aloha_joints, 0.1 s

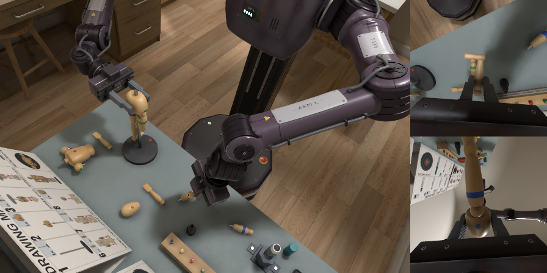R joints 74 59 -100 90 12 55 -105, 543 -96 235, 7 100 0, -100 7 -1, 46. L joints 102 30 -121 80 -56 21 -64, 571 147 87, 2 -21 -98, 47 87 -18, 18. Torso joints 722. Base. Camera 886 284 827, -52 -26 -81, -60 79 13
[1.780, 0.528, -2.113, 1.396, -0.980, 0.365, -1.126, 0.17, 1.289, 1.021, -1.746, 1.567, 0.210, 0.960, -1.835, 0.42, 0.722, 0.000, 0.000, 0.000]

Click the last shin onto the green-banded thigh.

[1.743, 0.622, -2.059, 1.485, -0.799, 0.339, -1.250, 0.00, 1.288, 1.019, -1.745, 1.568, 0.211, 0.959, -1.834, 0.33, 0.721, 0.000, 0.000, 0.000]
